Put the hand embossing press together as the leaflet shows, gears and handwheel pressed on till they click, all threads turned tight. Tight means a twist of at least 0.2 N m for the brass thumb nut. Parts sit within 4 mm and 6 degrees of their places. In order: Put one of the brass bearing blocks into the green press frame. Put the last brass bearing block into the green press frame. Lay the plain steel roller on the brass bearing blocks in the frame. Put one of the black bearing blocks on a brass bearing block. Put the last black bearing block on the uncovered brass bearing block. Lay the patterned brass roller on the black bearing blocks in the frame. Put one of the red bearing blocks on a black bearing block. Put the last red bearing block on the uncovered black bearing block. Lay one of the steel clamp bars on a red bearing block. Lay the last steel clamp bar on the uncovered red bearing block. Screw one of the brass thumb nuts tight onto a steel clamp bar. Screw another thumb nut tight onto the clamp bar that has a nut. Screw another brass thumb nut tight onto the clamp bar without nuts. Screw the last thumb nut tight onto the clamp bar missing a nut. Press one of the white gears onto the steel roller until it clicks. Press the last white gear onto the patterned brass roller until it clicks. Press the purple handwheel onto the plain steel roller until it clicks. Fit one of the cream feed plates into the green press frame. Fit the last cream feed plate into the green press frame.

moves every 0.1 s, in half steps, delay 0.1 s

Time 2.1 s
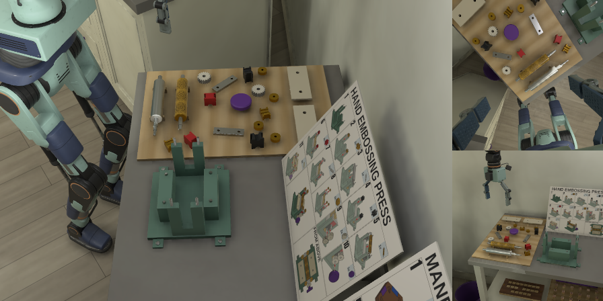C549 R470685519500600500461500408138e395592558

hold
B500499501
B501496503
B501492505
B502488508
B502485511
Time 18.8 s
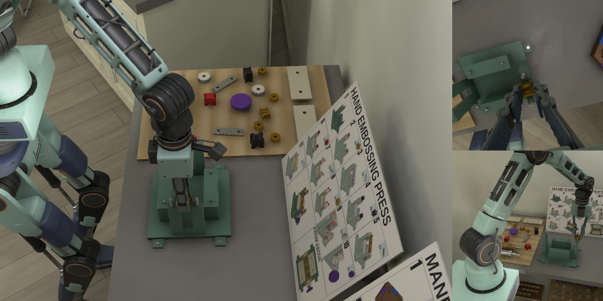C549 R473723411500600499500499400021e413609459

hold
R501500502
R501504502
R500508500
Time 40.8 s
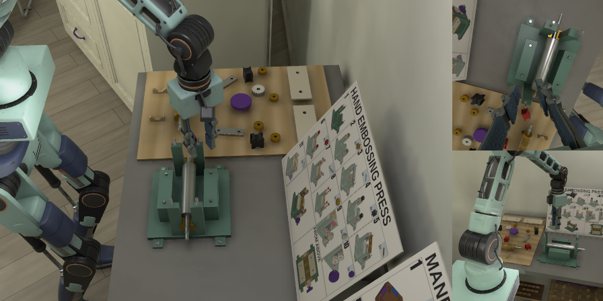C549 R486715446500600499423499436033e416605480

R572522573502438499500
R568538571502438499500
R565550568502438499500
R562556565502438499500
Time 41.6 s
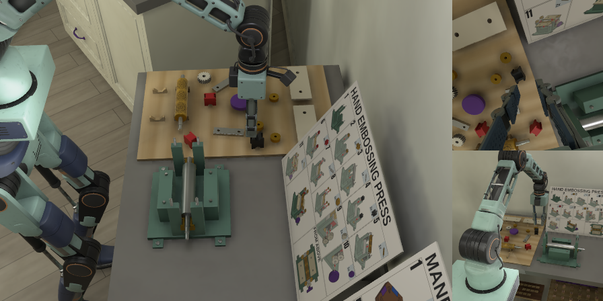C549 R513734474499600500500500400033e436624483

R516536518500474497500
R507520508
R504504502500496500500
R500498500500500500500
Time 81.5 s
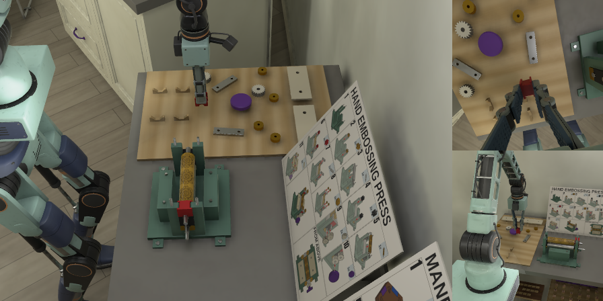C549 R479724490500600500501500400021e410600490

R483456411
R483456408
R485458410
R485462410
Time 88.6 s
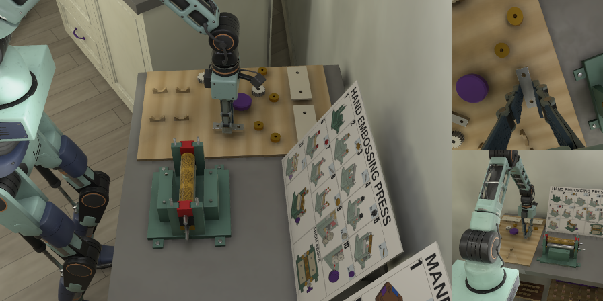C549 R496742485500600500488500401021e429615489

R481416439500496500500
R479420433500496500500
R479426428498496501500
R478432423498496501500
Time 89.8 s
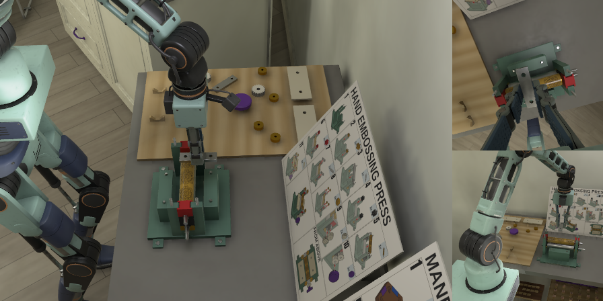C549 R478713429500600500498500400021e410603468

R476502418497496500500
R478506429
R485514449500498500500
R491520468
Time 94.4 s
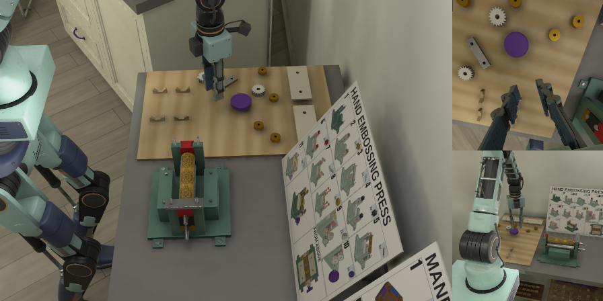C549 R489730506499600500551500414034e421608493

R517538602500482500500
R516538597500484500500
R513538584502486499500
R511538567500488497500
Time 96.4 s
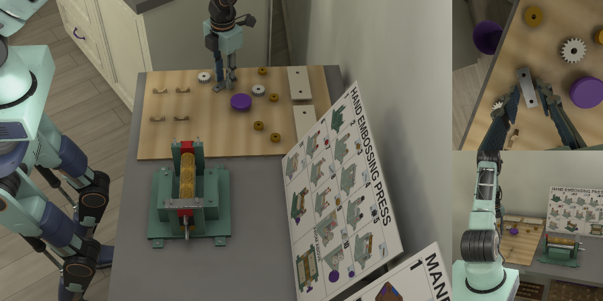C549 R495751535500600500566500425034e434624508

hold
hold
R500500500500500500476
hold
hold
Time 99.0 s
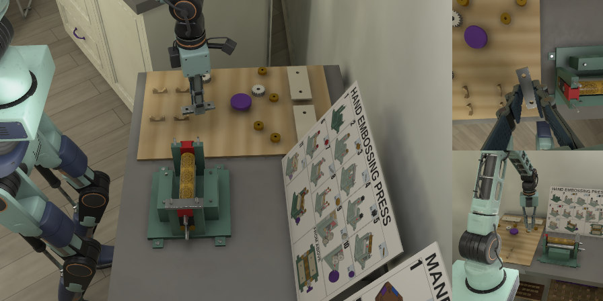C549 R478718473501600500518500402021e405597483

R480480419498520501500
R482492431498516501500
R488508452500512500500
R492518473499510498500
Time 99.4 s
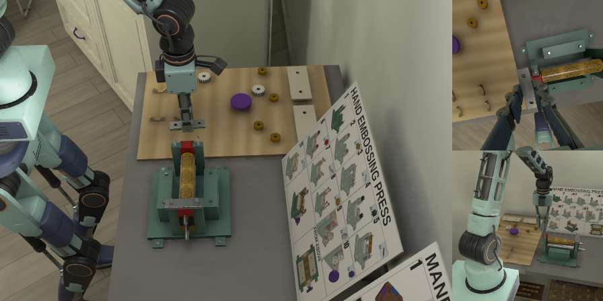C549 R473714456500600500504500400021e403597479

R498516489
hold
hold
hold
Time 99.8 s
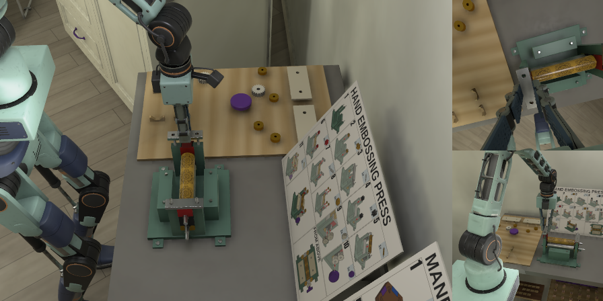C549 R472717454501600499501499400021e404597478

R501502502
R501506502497500500500
R501506502
R501504502
R500510500
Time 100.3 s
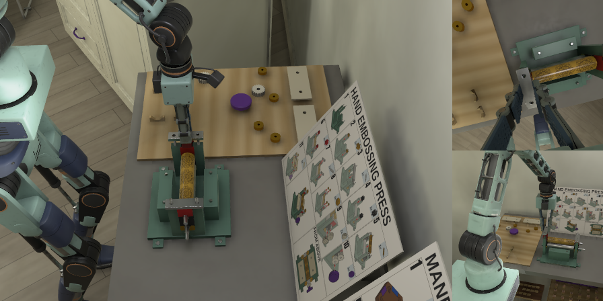C549 R473718454501600498501498400021e404598479

R500516500
hold
R500502500
hold
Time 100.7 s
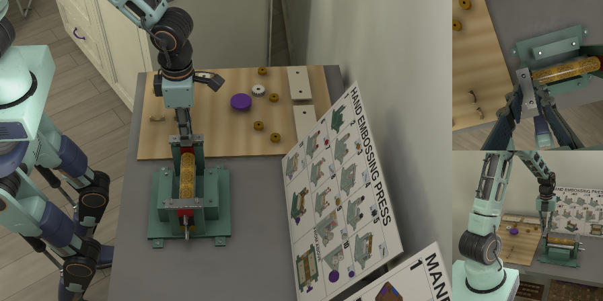C549 R473720454501600498501498400021e405598478

hold
R500514500
R500526500
R500522500
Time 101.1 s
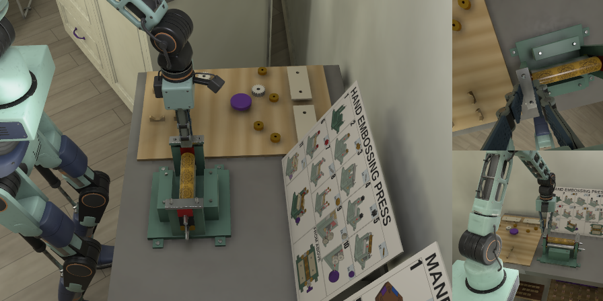C549 R473723454501600498501498400021e407599478

R500508500500498500510
R500504500499500498509
hold
hold
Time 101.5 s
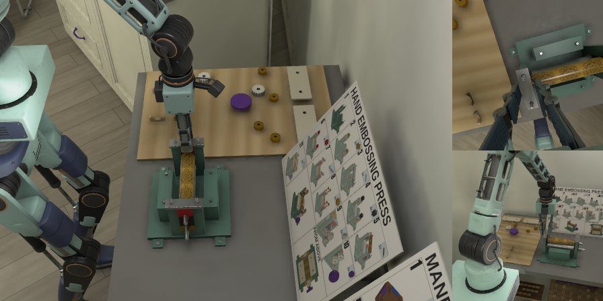C549 R473725454501600498501498400030e407599478

hold
hold
R500470500
R505442503500498500508
R533444516500494500500
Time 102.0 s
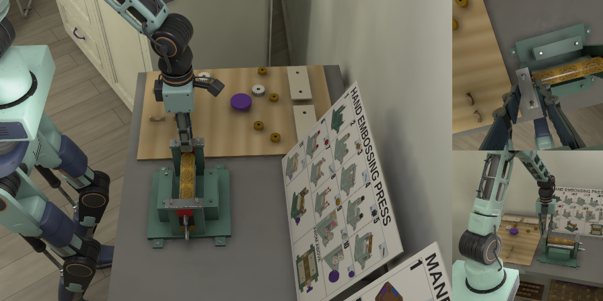C549 R473720454501600498501498400030e404598479

R563466530501490502500
R585500540501488502500
R589526544501486502500
R589542544501486502500
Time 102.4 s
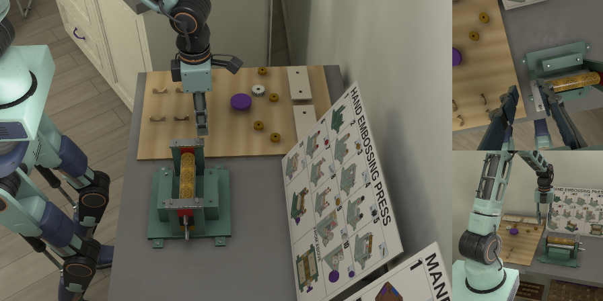C549 R487715461501600498509498400038e414604480

R588550543502486499500
R585554543502486499500
R585556543502486499500
R584556541500488497500
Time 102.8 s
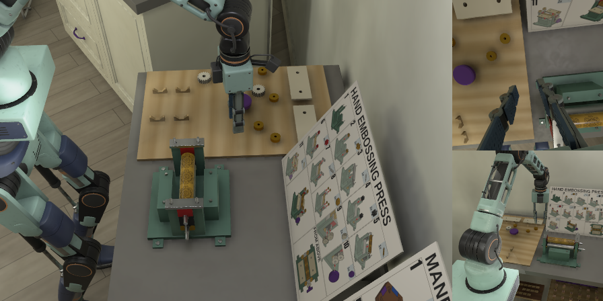C549 R506726470499600499519500402038e431618481

R580556539500488497500
R568554536502488499500
R555550526502490499500
R539542517500492497500
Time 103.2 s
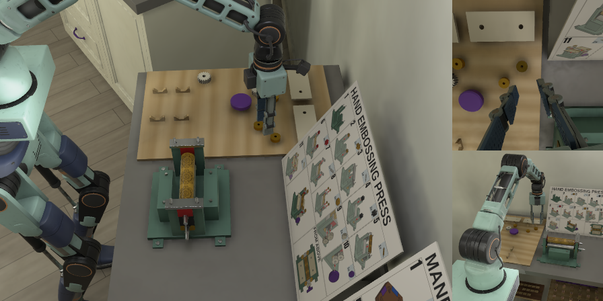C549 R522738478499600500528500404038e443636483

R523536511500494497500
R511520504
hold
R500498500
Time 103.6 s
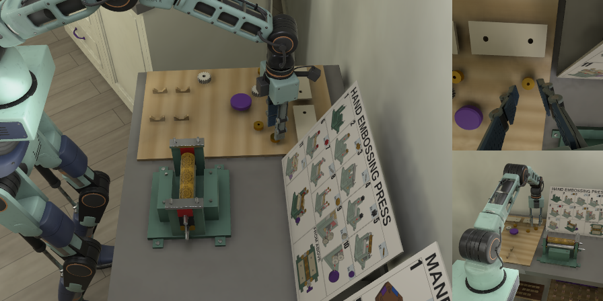C549 R527744480500600500531500405038e445641484

hold
R500500500
R500508500500498500500
R499516498
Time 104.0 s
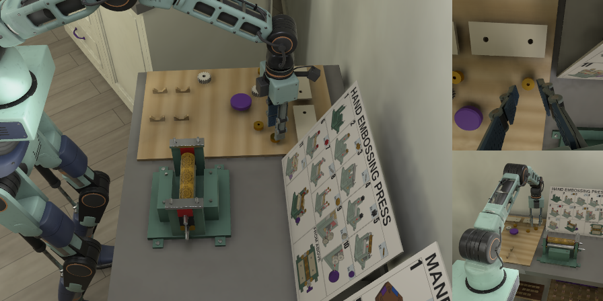C549 R527744480500600500531500405038e445641484

R499522498500498500500
R500524500
R500520500
R500516500
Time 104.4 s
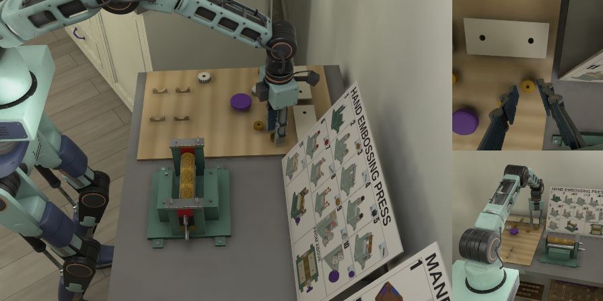C549 R526749480500600500532500405038e446643484

R500510500
R500506500
hold
R500500500500500500476
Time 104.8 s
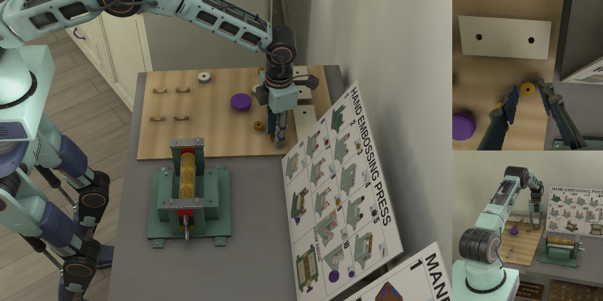C549 R526751480500600500532500405038e447644484

R500500500
hold
hold
hold
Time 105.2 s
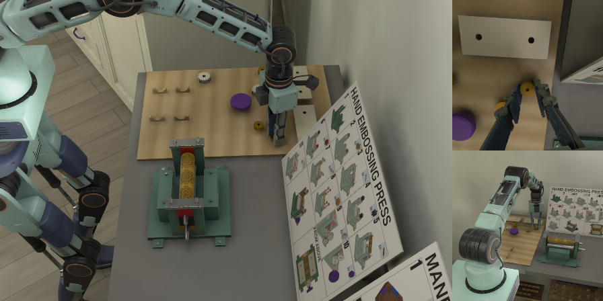C549 R526751480500600500532500405025e447644484

hold
hold
hold
R493474492500490500500
R484446482500478500500
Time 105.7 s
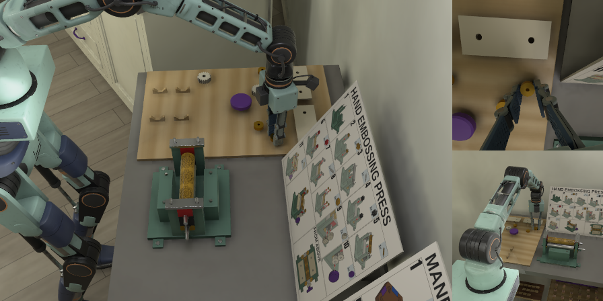C549 R526749479500600500535500406025e446642483

R464436459500462500500
R446444438500448500500
R437452428501440502500
R434458425501440502500
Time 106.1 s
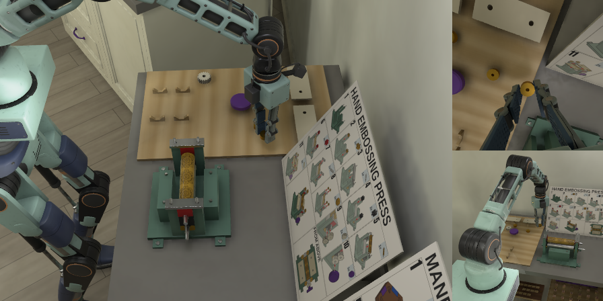C549 R516737468501600500566499425025e437627475

R432462422500440500500
R432464422500440500500
R433464423498440501500
R434464422500438503500
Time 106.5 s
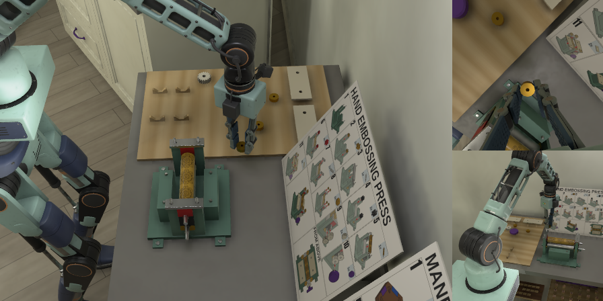C549 R500729451501600500592499462025e424616464

R433462423500440503500
R432462422500440500500
R433464423500440500500
R434464422498440501500
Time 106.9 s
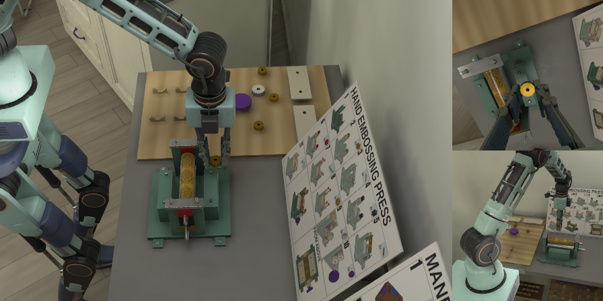C549 R485720434501600500600499507025e410609455

R436466423498440501500
R434468425501442502500e450482480
R441478432501448502500e457488482
R451488444500456500500
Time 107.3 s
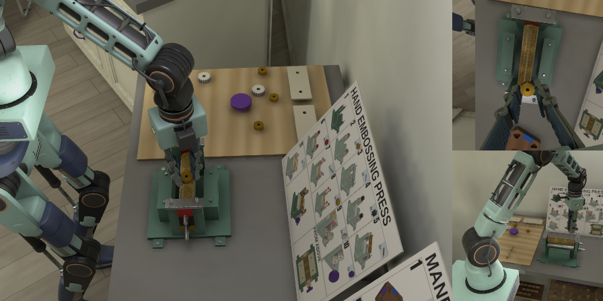C549 R471714417501600500588499548025e399605450

R466506461498466501500
R480520477498476501500
R494520490500486500500
hold
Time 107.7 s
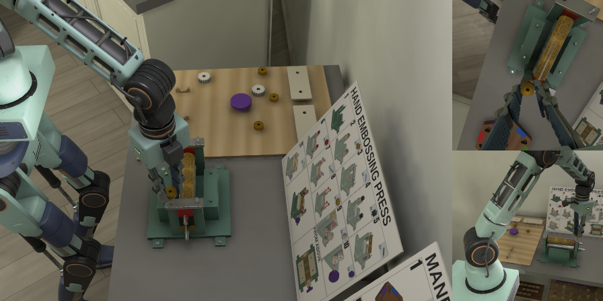C549 R466716411500600500577500564025e396605447

R500498500
hold
R500500500
R500502500
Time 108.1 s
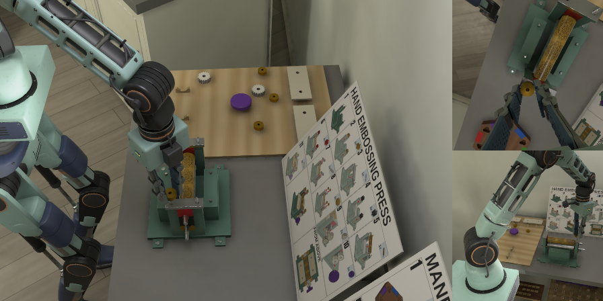C549 R466716411501600500577499564025e396605447

R499502498498500501500
R499502498
R500506500
R500516500
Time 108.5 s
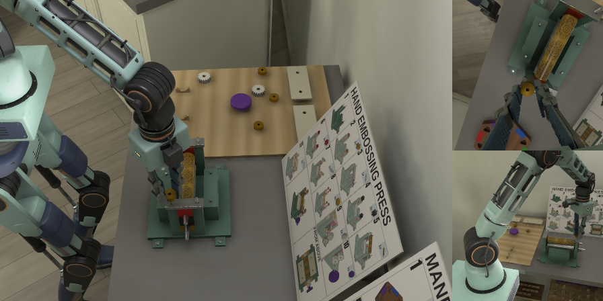C549 R466717411500600499577500564025e397606447

R500524500
R498518501
hold
hold
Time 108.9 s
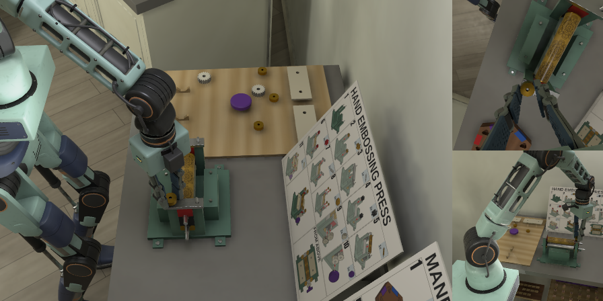C549 R466720411500600499577500564025e398606446

R500502500500550500500
R500502500500600500500
R500502500500616500500
R500502500500618500500
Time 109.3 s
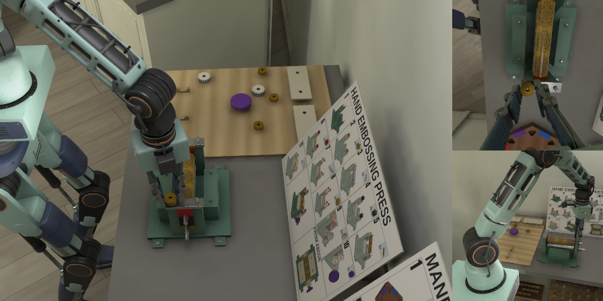C549 R466720411500600499599500511025e400606449

R500502500500618500500
R500502500500620500500
R500502500500620500500
R500502500500620500500
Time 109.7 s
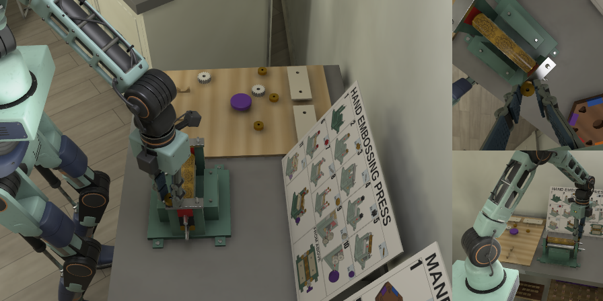C549 R466720411500600500570500429025e404605455

R500504500500618500500
R500504500500620500500
R500502500500618500500
R500502500500618500500
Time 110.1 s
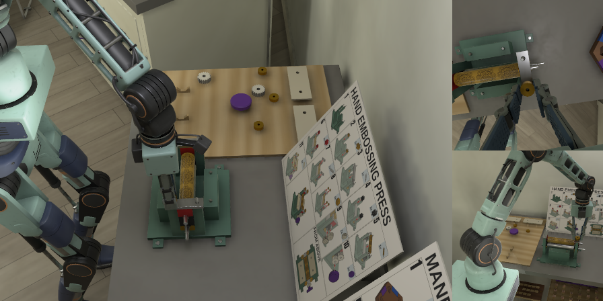C549 R466720411500600500488500401025e408605460

R500502500500618500500
R500502500500620500500
R500504500500620500500
R500504500500620500500
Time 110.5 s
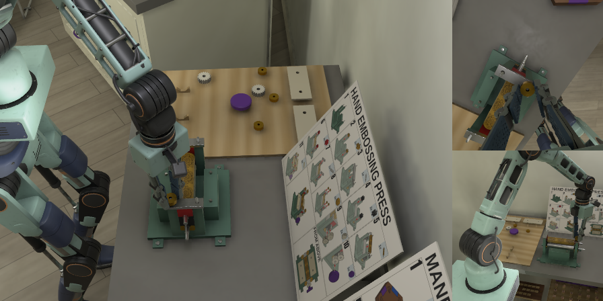C549 R466720411500600500416500446025e412606465

R500502500500620500500
R500502500500620500500
R499502498500620500500
R499502498500618500500
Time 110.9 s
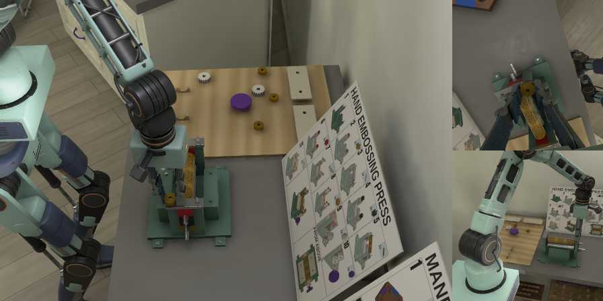C549 R466720411500600500406501534025e416607470

R499502498500618500500
R499502498500620500500
R499502498500618500500
R499502498500618500500
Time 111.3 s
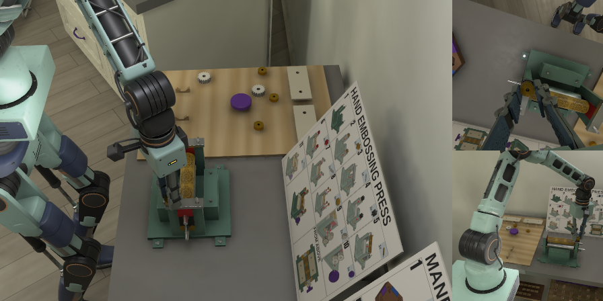C549 R466720411501600500467500595025e421610476

R499502498498618501500
R499502498498610501500
R499502498500568500500
R499502498500526500500
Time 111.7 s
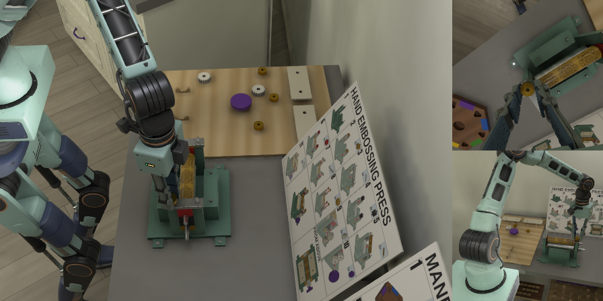C549 R466720411501600499540500592025e425613481

hold
hold
R500502500
R500502500500498500511
hold
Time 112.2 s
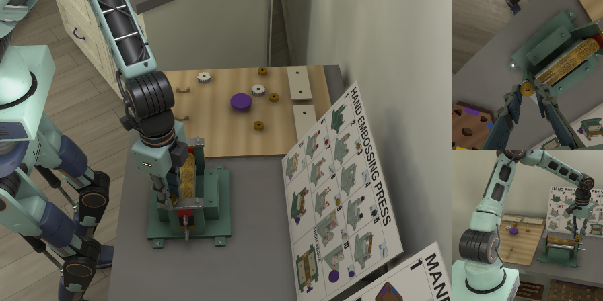C549 R466720411501600499541500591025e426613481

hold
hold
R500500500500492500500
R500502500500450500500
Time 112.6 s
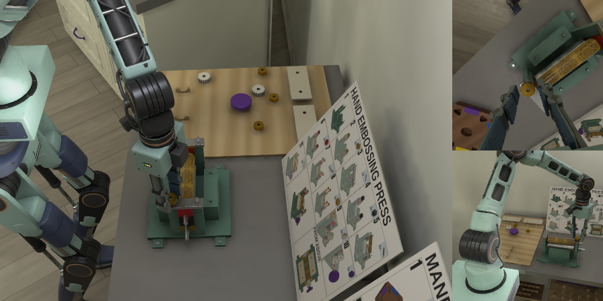C549 R466721411501600499540500592036e425613481

R500502500498406501500
R500500500498386501500
R500500500500382500500
R500500500501380502500
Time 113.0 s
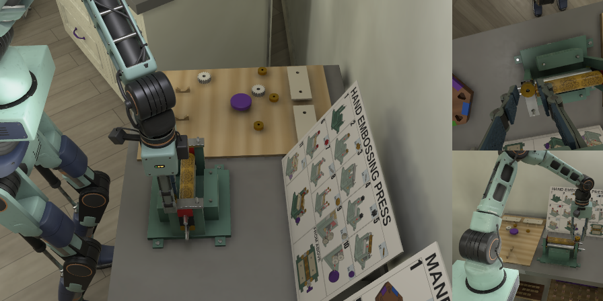C549 R466721411500600499473501596036e421610475

R500500500500380500500
R500500500500380500500
R500500500500382500500
R500500500500382500500
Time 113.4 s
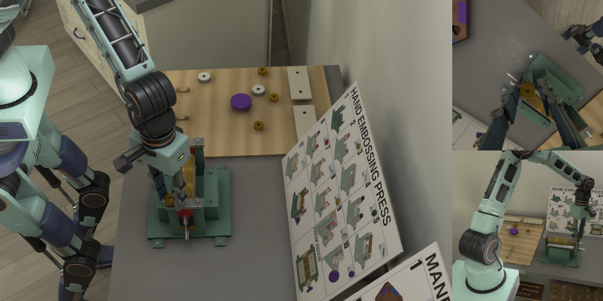C549 R466721411500600499407501538036e416607470

R500500500500384500500
R500500500500384500500
R500500500500382500500
R500500500500382500500
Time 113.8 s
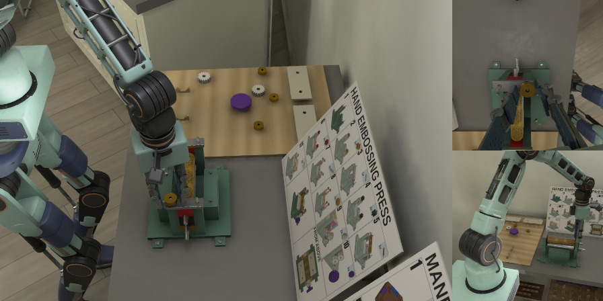C549 R466721411501600499412500452036e411605464

R500500500500382500500
R500500500500382500500
R500500500500380500500
R500500500500382500500
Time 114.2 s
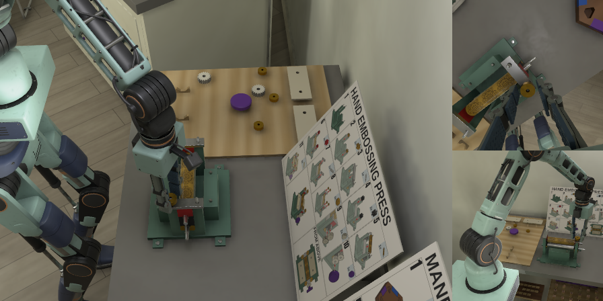C549 R466721411501600499483499402036e407605459

R500500500498380501500
R500500500498382501500
R500500500500382500500
R500500500501382502500
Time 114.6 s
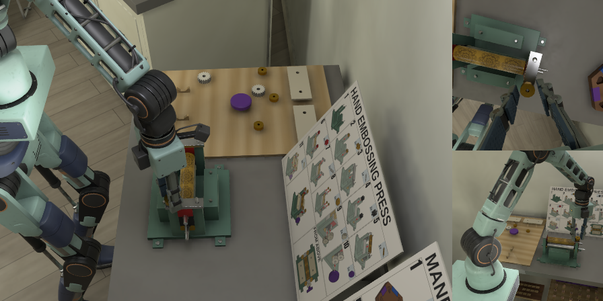C549 R466721411500600499566499425036e404605454

R500500500500380500500
R500500500500382500500
R498500501500382500500
R500500500500380500500
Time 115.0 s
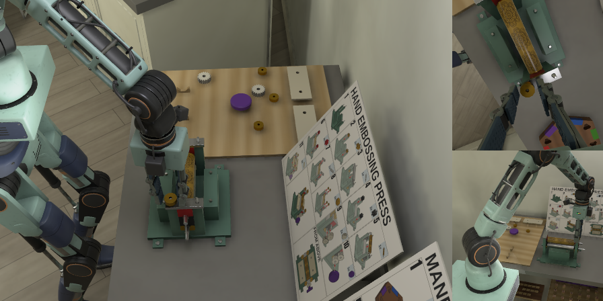C549 R466721411500600499600500504036e400606448

R500500500500388500477
R500500500500434500500
R500500500500476500500
hold
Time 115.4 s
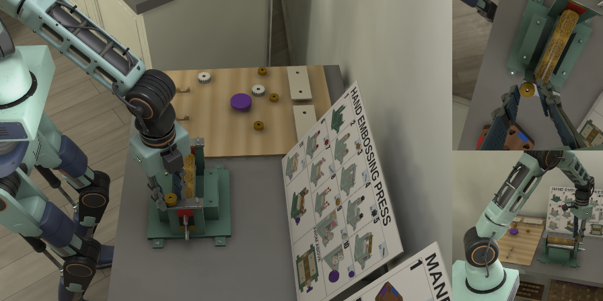C549 R466721411500600499577500564026e397607445

hold
hold
hold
hold
R500500500500550500500
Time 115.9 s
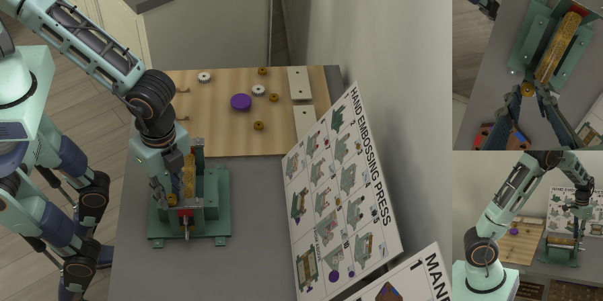C549 R466721411500600499577500564025e397607445

R500502500500600500500
R500502500500618500500
R500502500500618500500
R500502500500618500500
